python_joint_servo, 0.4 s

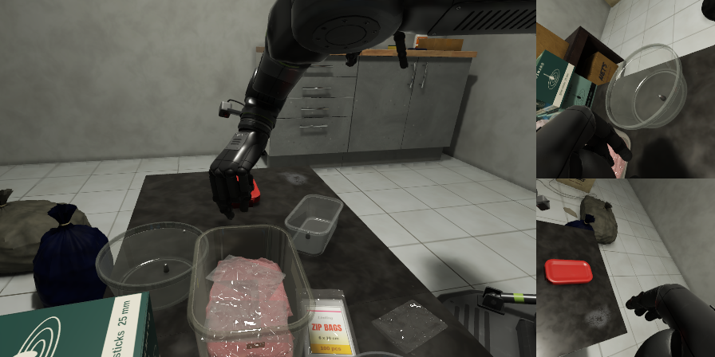R joints 124 30 -82 127 -108 99 -85, 465 -52 848, 0 0 -100, 100 0 0, 96, tips 15 -12 123, 21 106 124, 4 106 125, -13 107 122, -28 104 102. L joints 109 34 -115 82 72 -96 131, 582 308 604, -18 2 -98, -13 -99 0, 8, tips 15 -31 124, 15 -63 125, 6 -44 74, -10 -40 66, -21 -39 59. Torso joints 88. Camera 272 701 875, 49 -78 -39, -84 -54 2
right.servo_j([2.158, 0.515, -1.428, 2.221, -1.881, 1.730, -1.486])
right.gripper.move(0.096)
right.move_thumb(0.015, -0.012, 0.123)
right.move_index(0.021, 0.106, 0.124)
right.move_middle(0.004, 0.106, 0.125)
right.move_ring(-0.013, 0.107, 0.122)
right.move_little(-0.028, 0.104, 0.102)
left.servo_j([1.900, 0.589, -2.012, 1.429, 1.252, -1.681, 2.281])
left.gripper.move(0.008)
left.move_thumb(0.015, -0.031, 0.124)
left.move_index(0.015, -0.063, 0.125)
left.move_middle(0.006, -0.044, 0.074)
left.move_ring(-0.010, -0.040, 0.066)
left.move_little(-0.021, -0.039, 0.059)
torso.move(0.088)

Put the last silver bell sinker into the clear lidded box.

right.servo_j([2.159, 0.515, -1.428, 2.221, -1.880, 1.730, -1.486])
left.servo_j([1.897, 0.634, -2.053, 1.205, 1.162, -1.471, 1.922])
left.move_index(0.015, -0.064, 0.125)
left.move_middle(0.006, -0.044, 0.073)
left.move_little(-0.022, -0.039, 0.059)
